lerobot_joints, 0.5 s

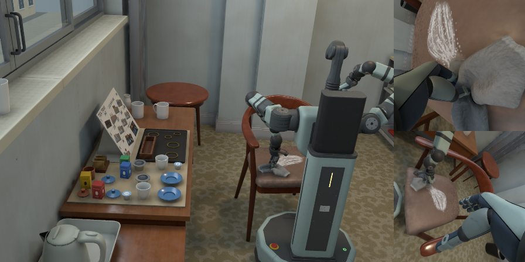R joints 158 53 73 127 67 -41 -51, 333 -160 924, -11 -13 -98, 64 75 -17, 81, tips 13 -10 103, 18 89 104, 3 90 105, -11 90 102. L joints 94 24 37 114 34 33 -43, 372 154 473, -23 27 -93, -83 44 33, 0, tips 15 -32 105, 18 -44 106, 3 -41 106, -10 -38 102. Torso joints 482. Base. Camera -1752 633 1678, 91 -1 -42, 1 -100 4
{"right_j1.pos": 157.7, "right_j2.pos": 52.9, "right_j3.pos": 72.8, "right_j4.pos": 127.1, "right_j5.pos": 67.0, "right_j6.pos": -41.3, "right_j7.pos": -51.4, "right_grip.pos": 100, "right_thumb_x.pos": 12.5, "right_thumb_y.pos": -10.4, "right_thumb_z.pos": 103.3, "right_index_x.pos": 17.8, "right_index_y.pos": 89.0, "right_index_z.pos": 104.3, "right_middle_x.pos": 3.3, "right_middle_y.pos": 89.6, "right_middle_z.pos": 105.3, "right_ring_x.pos": -10.5, "right_ring_y.pos": 89.9, "right_ring_z.pos": 102.2, "left_j1.pos": 94.4, "left_j2.pos": 23.8, "left_j3.pos": 37.0, "left_j4.pos": 114.2, "left_j5.pos": 33.6, "left_j6.pos": 32.6, "left_j7.pos": -42.8, "left_grip.pos": 0, "left_thumb_x.pos": 14.8, "left_thumb_y.pos": -32.0, "left_thumb_z.pos": 105.0, "left_index_x.pos": 18.4, "left_index_y.pos": -43.6, "left_index_z.pos": 106.0, "left_middle_x.pos": 2.8, "left_middle_y.pos": -40.5, "left_middle_z.pos": 105.6, "left_ring_x.pos": -10.4, "left_ring_y.pos": -37.7, "left_ring_z.pos": 102.5, "t1.pos": 481.9, "forward.pos": 0.0, "left.pos": 0.0, "turn_left.pos": 0.0}

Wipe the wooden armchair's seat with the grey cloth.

{"right_j1.pos": 157.6, "right_j2.pos": 52.8, "right_j3.pos": 72.8, "right_j4.pos": 127.0, "right_j5.pos": 67.0, "right_j6.pos": -41.3, "right_j7.pos": -51.5, "right_grip.pos": 100, "right_thumb_x.pos": 12.5, "right_thumb_y.pos": -10.3, "right_thumb_z.pos": 103.3, "right_index_x.pos": 17.8, "right_index_y.pos": 89.0, "right_index_z.pos": 104.3, "right_middle_x.pos": 3.3, "right_middle_y.pos": 89.6, "right_middle_z.pos": 105.3, "right_ring_x.pos": -10.6, "right_ring_y.pos": 89.9, "right_ring_z.pos": 102.2, "left_j1.pos": 88.7, "left_j2.pos": 19.2, "left_j3.pos": 42.9, "left_j4.pos": 106.6, "left_j5.pos": 24.3, "left_j6.pos": 33.4, "left_j7.pos": -44.8, "left_grip.pos": 0, "left_thumb_x.pos": 19.3, "left_thumb_y.pos": -73.5, "left_thumb_z.pos": 77.4, "left_index_x.pos": 14.4, "left_index_y.pos": -16.5, "left_index_z.pos": 90.3, "left_middle_x.pos": 4.9, "left_middle_y.pos": -28.0, "left_middle_z.pos": 97.6, "left_ring_x.pos": -10.3, "left_ring_y.pos": -38.4, "left_ring_z.pos": 102.4, "t1.pos": 482.5, "forward.pos": 0.0, "left.pos": -0.1, "turn_left.pos": 0.0}
